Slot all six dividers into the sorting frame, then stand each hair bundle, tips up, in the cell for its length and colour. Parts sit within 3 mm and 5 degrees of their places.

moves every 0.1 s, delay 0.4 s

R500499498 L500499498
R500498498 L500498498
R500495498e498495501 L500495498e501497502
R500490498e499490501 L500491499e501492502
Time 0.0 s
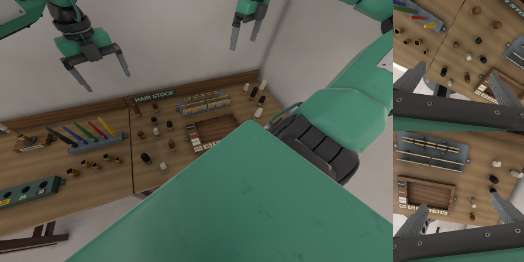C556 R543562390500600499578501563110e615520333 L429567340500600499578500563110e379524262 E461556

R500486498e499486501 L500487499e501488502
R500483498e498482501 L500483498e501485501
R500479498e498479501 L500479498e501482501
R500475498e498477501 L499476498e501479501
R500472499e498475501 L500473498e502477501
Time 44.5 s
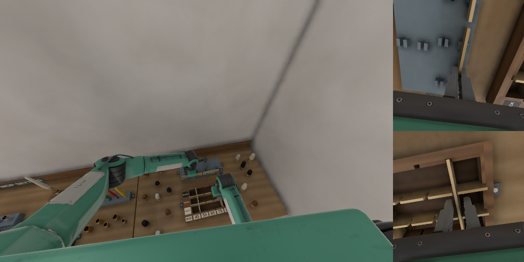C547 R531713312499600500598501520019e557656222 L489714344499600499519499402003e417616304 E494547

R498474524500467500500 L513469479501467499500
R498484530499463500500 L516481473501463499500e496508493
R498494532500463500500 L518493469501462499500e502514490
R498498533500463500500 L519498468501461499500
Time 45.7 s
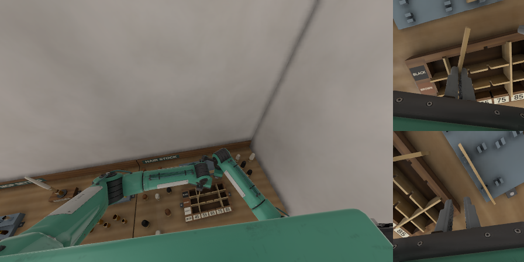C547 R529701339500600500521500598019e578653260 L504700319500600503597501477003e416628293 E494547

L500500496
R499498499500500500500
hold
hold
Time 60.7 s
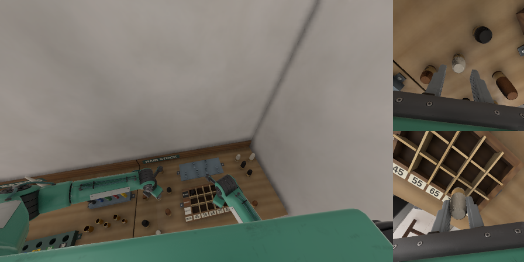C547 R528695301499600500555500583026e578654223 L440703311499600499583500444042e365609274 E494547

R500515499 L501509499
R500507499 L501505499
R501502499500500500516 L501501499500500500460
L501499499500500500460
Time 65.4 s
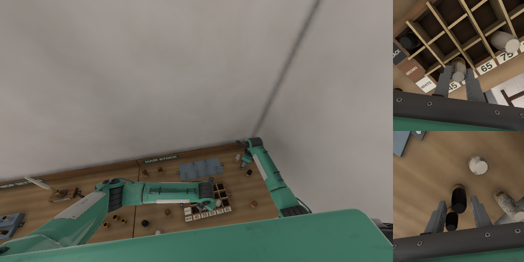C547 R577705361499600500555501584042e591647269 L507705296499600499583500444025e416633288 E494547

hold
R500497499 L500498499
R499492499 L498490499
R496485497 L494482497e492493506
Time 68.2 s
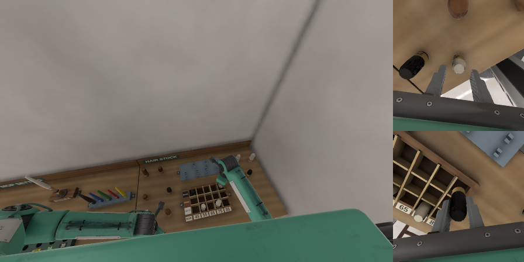C547 R534694325499600500555501584026e576656243 L449706267500600499583500444042e363616262 E494547

R501525499501500500500 L500510499
R501525498 L500510499
R501519499 L501508499
R500511499e496501498 L501505499
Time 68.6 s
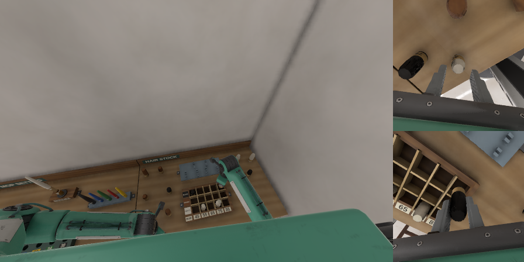C547 R534695325499600500555501584026e576656243 L449706267500600499583500444042e364617262 E494547

R500504499500500500516 L500502499500500500460
L500500499500500500460
L500499499500500500468
hold
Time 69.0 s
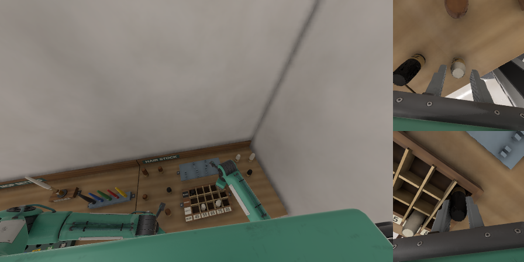C547 R535705325499600500555500584026e576656241 L450710267500600499583500444042e365618262 E494547

R501498500 L500498499
R501488500 L501493499
R502476500 L503486500
R506460501 L511478505
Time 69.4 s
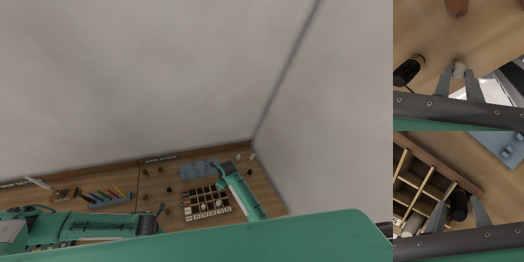C547 R534706325499600500555500584042e576656241 L449711267500600499583500444024e365618262 E494547

R513452505 L521473511
R527466511 L534477519e523507528
R541485517 L543484524
R554496524 L547491526
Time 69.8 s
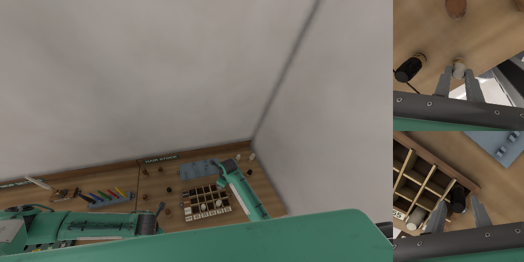C547 R535699325499600500555500584042e576656242 L450706268500600499583500444024e364618262 E494547

R562499527e527491515 L548495525
R565500528 L548498525
R562502527 L546499525e544510525
R556514524 L543499524e542507523
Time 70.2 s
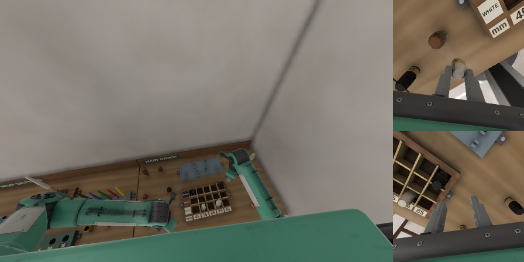C547 R548687331499600500555500584042e582654247 L465698277500600499583500444024e373621272 E494547

R546527520 L538499522e538505518
R528530512 L527499515
R510525504 L516499508
R500514499 L507499503
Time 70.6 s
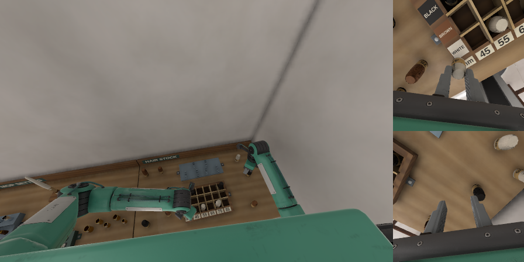C547 R572688342499600500555501584042e594650253 L483698286499600499583500444024e392627283 E494547

R498503498
hold
hold
hold
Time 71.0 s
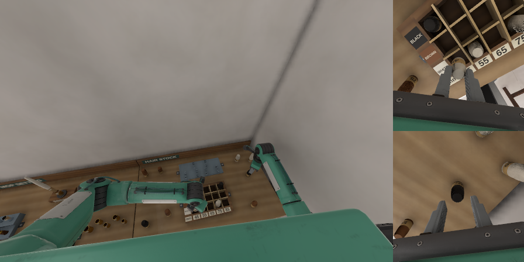C547 R585700348499600500555501584042e597648255 L495698293499600499583500444024e404629288 E494547

hold
R498499499 L498500499
hold
R498498499
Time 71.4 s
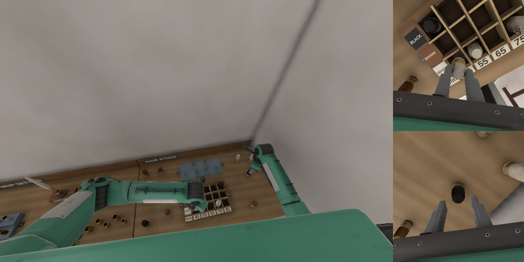C547 R586701348499600500555500584042e598648256 L496698294500600500583500444024e405629289 E494547

L499499499
hold
hold
R499510499 L499512499
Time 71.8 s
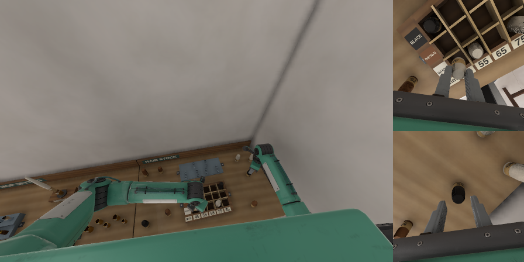C547 R585701348499600500555500584042e598648255 L496698294500600500583500444024e405629288 E494547

R499519499 L499524498
R499519499500500501500 L499525498
R499514500 L499519499500499500500
R499509499 L499511499
R499503499500500500460 L499504499500500500519
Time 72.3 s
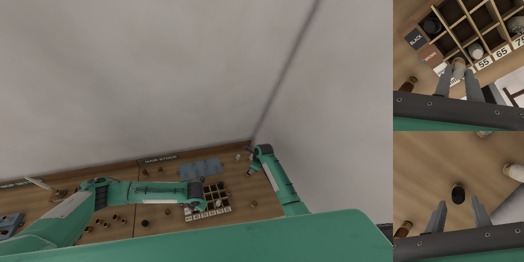C547 R585703348499600500555500584042e597648256 L496700294500600500583500444024e405629288 E494547

R499500499500500499460
R499499499501500499464
hold
R500497499 L499498499
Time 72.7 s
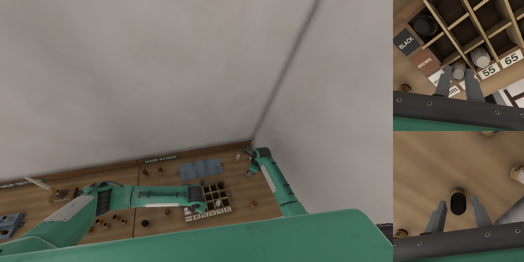C547 R585710348498600500555501584042e596648256 L496709294499600499583500444023e406632285 E494547

R500488499 L498492499
R497476498 L494485500e493492506
R487460494 L480483503
R474449489e494503500 L464485507
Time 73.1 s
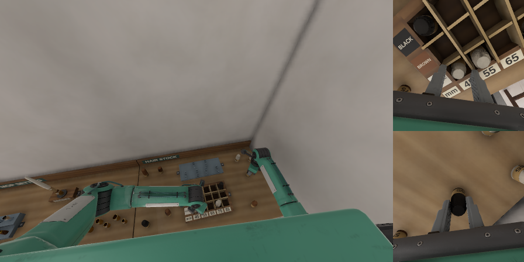C547 R585710348499600500555500584026e596649255 L496709294499600499583500444042e406632285 E494547

R458453484499500500500 L450492509
R445464479 L443497511
R438477476 L441499512e454476488
R436488474500500501500 L441499511e456474487
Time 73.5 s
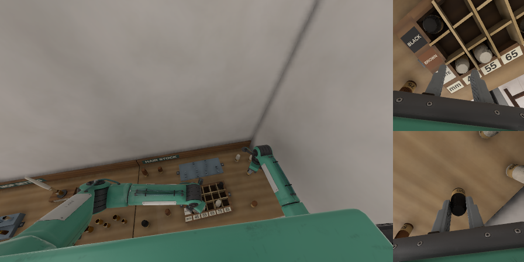C547 R583700347499600501555500584026e597648254 L492704294499600499583500444042e401629286 E494547

R435494474 L441499511e458474484
R435498474501500501500 L442500511
R435500474 L441500512
R436504475 L441500512
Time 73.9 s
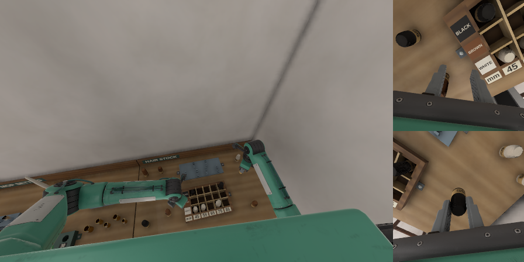C547 R565685341499600500555500584026e590651253 L473702299500600499583500444042e382620282 E494547

R442515478e465505490 L444502511
R452527481499500500500e470503488 L450505510
R471530488 L465508507
R489525495 L481508504
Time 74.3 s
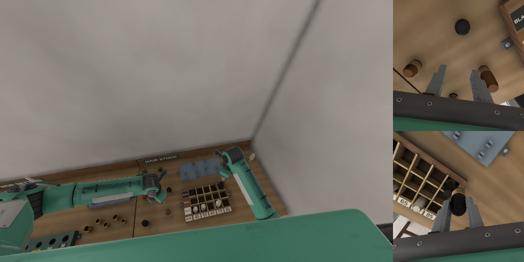C547 R534683328498600501555500584026e575655248 L444702305500600499583500444042e365609274 E494547

R499515498 L494505501
hold
R502499499500500500500
hold
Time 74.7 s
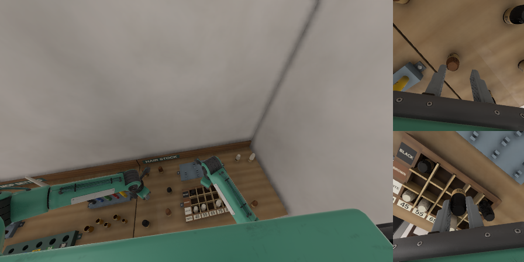C547 R514692321499600501555500583026e564657244 L423704310500600499583499444042e357602267 E494547

hold
hold
R502499500
R503499500 L503499499
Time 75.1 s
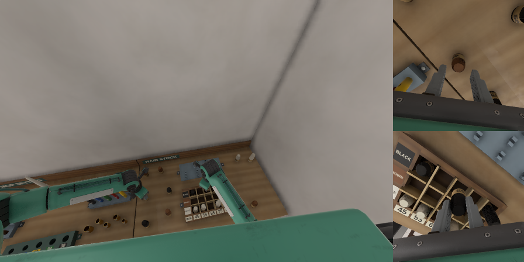C547 R512696320499600500555501583026e563657243 L421706310500600499583500444042e356602266 E494547

hold
hold
hold
R500513498 L500504500
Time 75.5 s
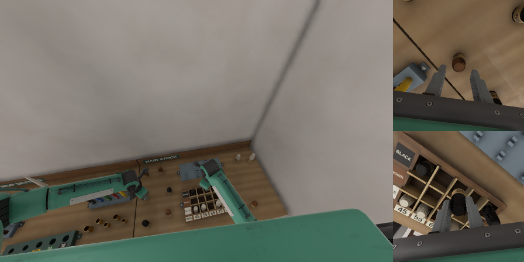C547 R513696321499600500555500583026e564657244 L421706310500600499583500444042e356602266 E494547

R500526498 L500510501
R501527498 L501511500
R501520499 L502508499
R501512500 L501504499
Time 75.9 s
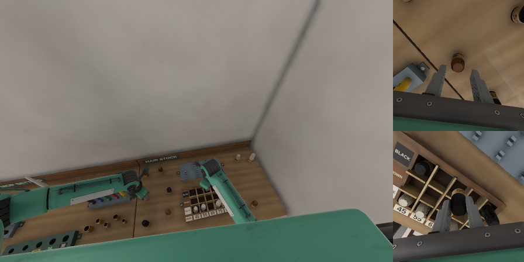C547 R513696321499600500555500583026e564657244 L421706310500600499583500444042e356602266 E494547

R501504499500500500516 L501501499501500500460
R501501499 L501499499501500501460
L500499500500500501461e501498504
L501499500500500500500
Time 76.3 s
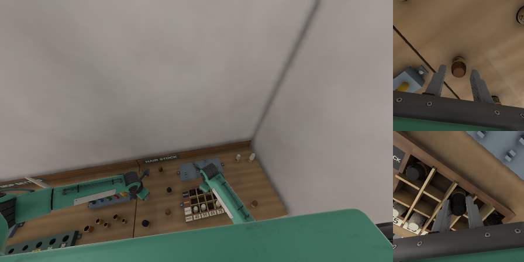C547 R513706320499600500555501583026e564657242 L421710310500600499583500444042e357604267 E494547

R501497500 L501498499
R502488500 L502492498
R503476501 L505484499
R509462507 L518476498
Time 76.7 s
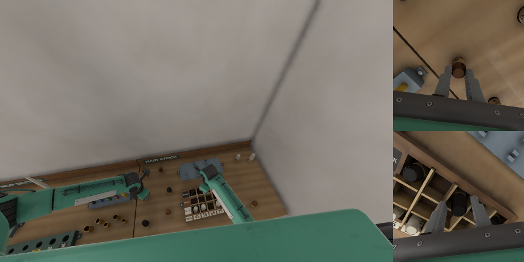C547 R513708320499600500555501583042e564657242 L421711310499600499583500444024e358604267 E494547

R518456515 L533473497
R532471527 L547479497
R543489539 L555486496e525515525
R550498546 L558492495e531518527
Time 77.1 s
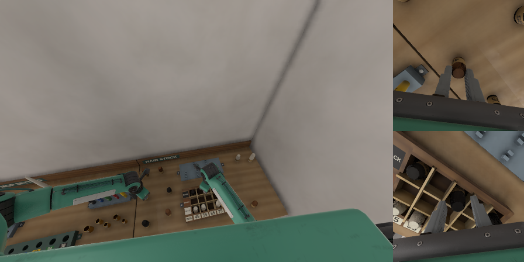C547 R513703321499600500555500583042e565657243 L422708310499600499583500444023e357603267 E494547

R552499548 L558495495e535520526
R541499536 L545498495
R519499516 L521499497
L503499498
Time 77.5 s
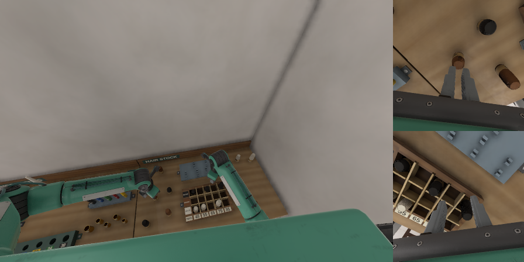C547 R523691330499600500555500584042e570656253 L437700309499600500583500444011e364606274 E494547

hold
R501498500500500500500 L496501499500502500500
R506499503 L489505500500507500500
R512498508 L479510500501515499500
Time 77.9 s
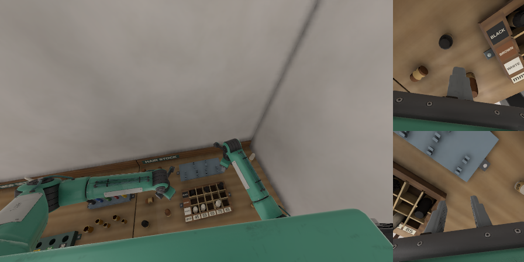C547 R541691347499600499555501584042e576653262 L457698307499600499583501444000e373613281 E494547

R519495513 L467515498501526498500
R524493516 L458519498501534498540
R527493517 L455520498501537498540
R525493516 L460518498501533498540e483481494
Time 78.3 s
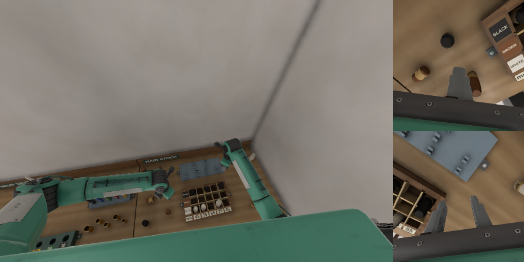C547 R542691348499600500555501584042e577653263 L455699308499600500580501441000e373612281 E494547

R518495511 L469514499501524499521
R510497506501500499500 L480508500501514500500
R505499502 L491503499500506500500
L498500498
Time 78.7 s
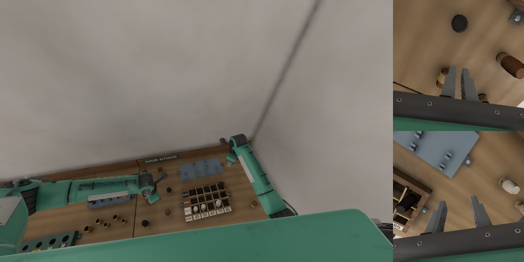C547 R552688355499600500555501584042e582650268 L439707307502600500545499411021e363605276 E494547

hold
R500499499 L501499499
hold
hold
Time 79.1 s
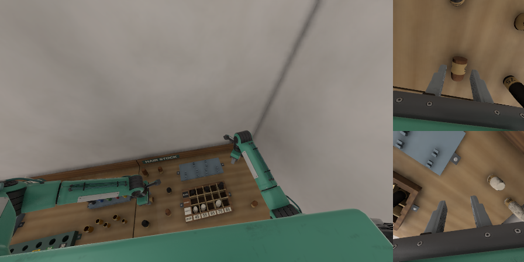C547 R557687358500600500555500584042e584649270 L429711307504600500522499403042e360601274 E494547

R499499499
hold
hold
hold
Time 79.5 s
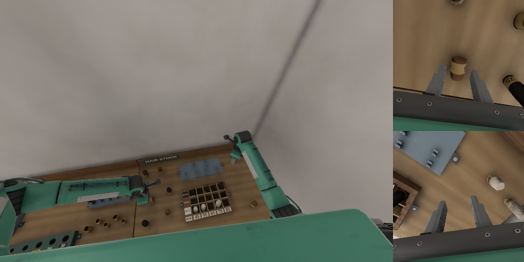C547 R557687358500600500555500584042e584649270 L429711307504600500522499403042e360601274 E494547

L502506500501499500500
L504513500501498501500
L503515500
L501514499
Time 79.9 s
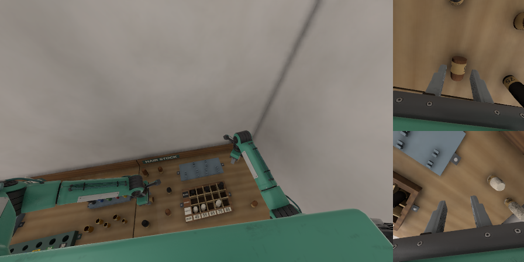C547 R557687358500600500555500584042e584649270 L429711307504600500522499403042e360601274 E494547

L500511499
L501508499
L500505499
L500503499500500500460
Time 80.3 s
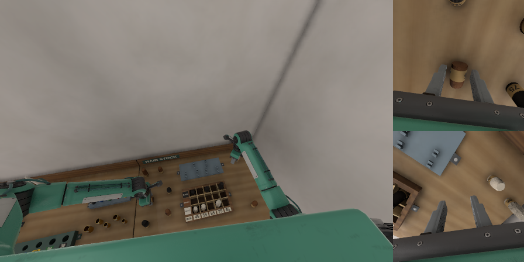C547 R556687358500600500555500584042e584649270 L430717307503600501524500403042e362604275 E494547

L500501499500500500460
L500500500500500500461
R500500499
L500498500
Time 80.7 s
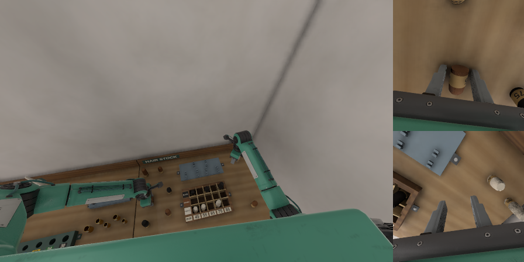C547 R556687358500600500555500584042e584649270 L430720307503600501524500403042e363606275 E494547

L500490499
L501478499500499500500
L501464498497493500500
L501455498494486499500e487478500
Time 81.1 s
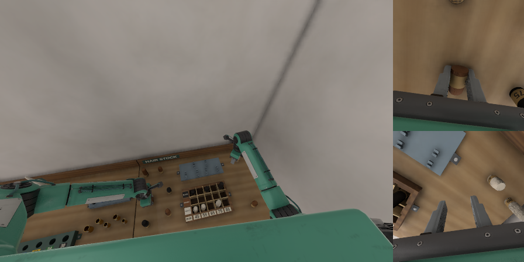C547 R556687358500600500555500584042e584649270 L430720307503600500524499403026e364606275 E494547

L502451498490477499500e488477501
L506454498486470499500
L516464504485467498500
L527475511484466498500
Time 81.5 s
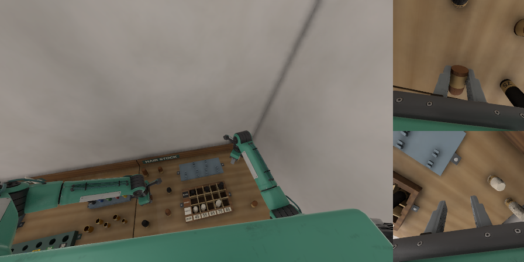C547 R556687358500600500555500584042e584649270 L430709307503600498531497405026e360602274 E494547

L533484515484465498500
L535490516484465499500e520511519
L535494516485465499500e520512517
L534495517485465498500e519513513
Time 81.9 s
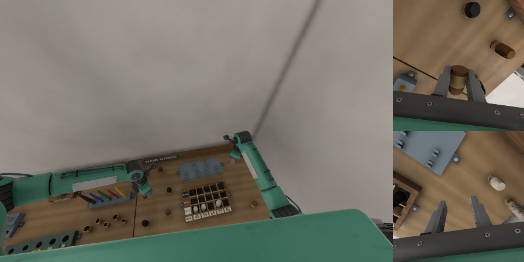C547 R557687358500600500555500584042e584649270 L435692308510598481569479430026e357595275 E494547

L533496516485465498500e517514509
L533496516485465498500e517514508
L534496518485465498500
L534496519485465498500
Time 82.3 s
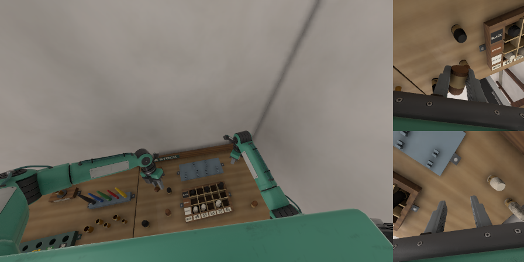C547 R556688358500600500555500584042e584649270 L449688315525591468593468481026e365600282 E494547

L534497519485465499500
L535496520485465499500
L536496521486465498500e515511506
R499498498500500501500 L537496523486465498500e516509507
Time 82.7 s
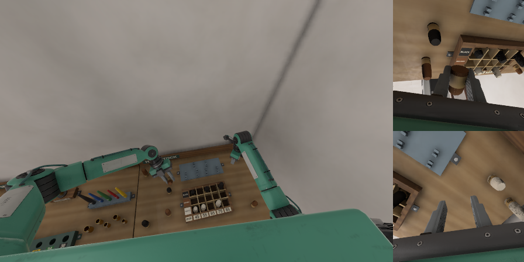C547 R556688358500600500555500584042e584649270 L464686323545582466587468538026e372606286 E494547

R490497496500501504500 L539496525485465498500
R478495493499502507500 L540496526486467498500
R458491487499505515500 L533497521489475499500
R442486483499508524500 L523498514493483499500
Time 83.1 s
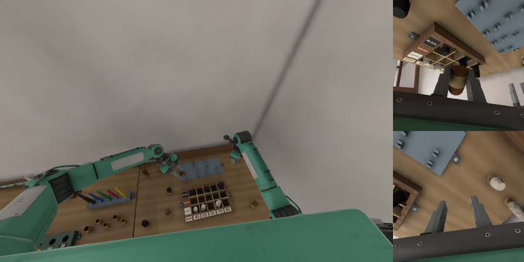C547 R556687358499600500555500584042e584649270 L480685333562575477554481582026e379611288 E494547

R432484480498510530500e454512478 L512499507497491500500
R430482480498511533500e449511475
R431482480498510532500e450508473
R438483482498509527500e454504475
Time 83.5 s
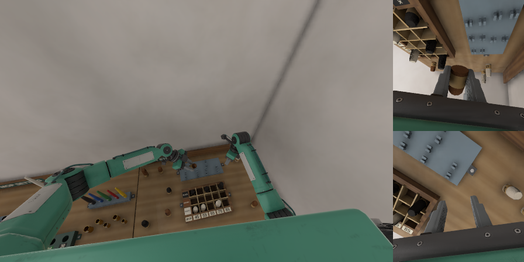C547 R543685354482598500558511580042e578651267 L495684343570571491514499599026e387615291 E494547

R454486487498506519500
R471491491499503511500
R487496495500502505500 L501499499
hold
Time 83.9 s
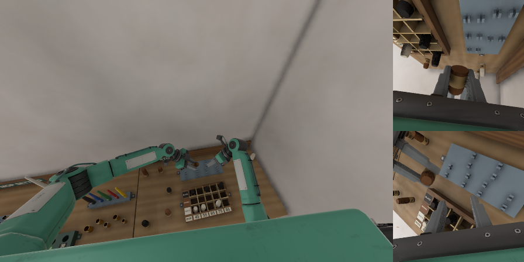C547 R514677346440580503558541570042e558656256 L497684344570571494509500600026e390616292 E494547

R501499499
hold
hold
hold
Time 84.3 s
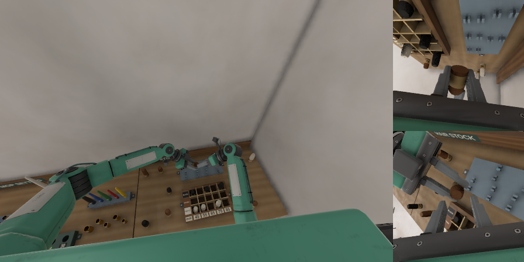C547 R503674343429570505555551567042e548656250 L497684344570571493509500600026e390616292 E494547

L500499499
L499499499
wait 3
R496501500
R492503501
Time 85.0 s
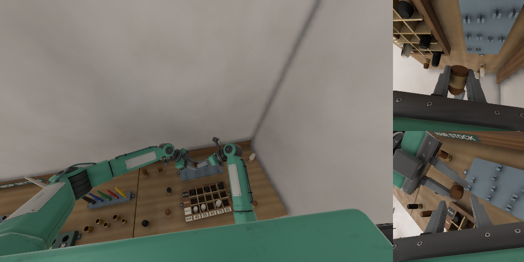C547 R503674343429570505555550567042e548656250 L497684344570571493509500600026e390615292 E494547

R491503502501500499500
R492502502
R494502501501501499500
R496502500
R497500500
